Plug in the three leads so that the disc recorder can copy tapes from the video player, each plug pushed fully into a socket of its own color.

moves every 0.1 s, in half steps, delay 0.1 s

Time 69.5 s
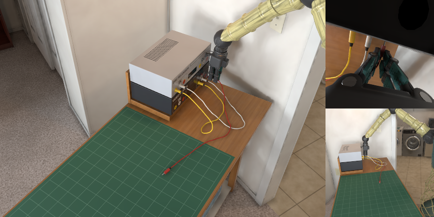C543 R570765588492600505556500583011e636623524

hold
hold
hold
R498496502
R500494500504500503500
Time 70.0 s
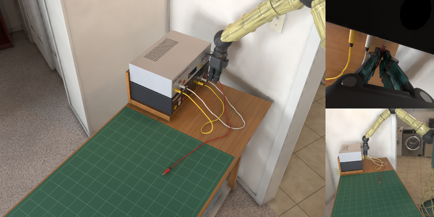C543 R570766588492600505556500583011e636623524

R505494497503500505500
R505496493503500505500
R508498491505500507500
R505498493506500509500
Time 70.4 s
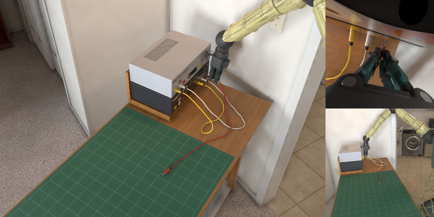C543 R571765587489599507556500583011e638621523

R503496496508500512500
R500498498508500510500
R498500500507500507500
R498500500503500505500
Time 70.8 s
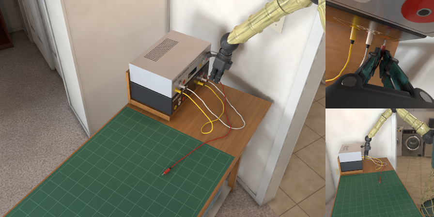C543 R571765587482598512556500583011e641620522

R498498500501500504500
hold
hold
R498498498
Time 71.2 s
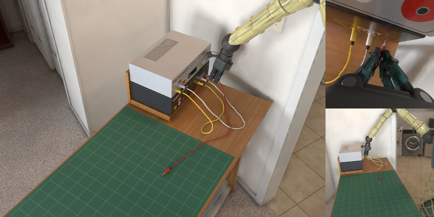C543 R571765587479597514556500583011e642619523

hold
hold
R501496496
hold
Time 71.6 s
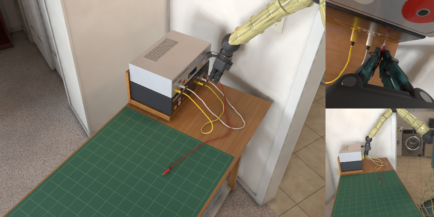C543 R571765587479597514556500583011e642619523

hold
hold
R502502500
R502504500
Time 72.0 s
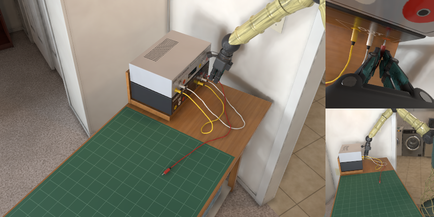C543 R571765587479597514556500583011e642619522

R502504498
R502502498
hold
hold
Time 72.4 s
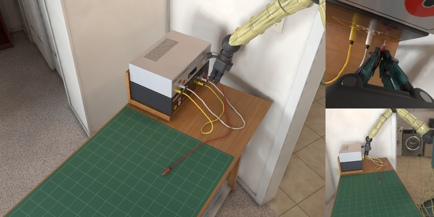C543 R571766587479597514556500583011e642620523

hold
hold
hold
R502498500
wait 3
